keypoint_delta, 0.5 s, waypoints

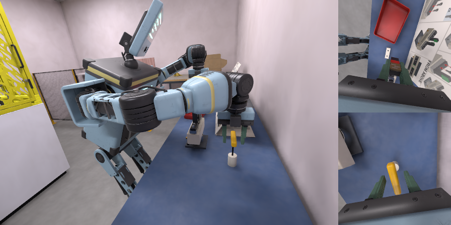R 205 314 487, 1 100 4, 95 0 -32, 50. L 160 211 904, 0 100 0, 95 0 -32, 24. Base. Camera 430, -4 35 94, 99 10 0

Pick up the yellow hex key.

R500528500500500502500499502 L500500500477499508522499493
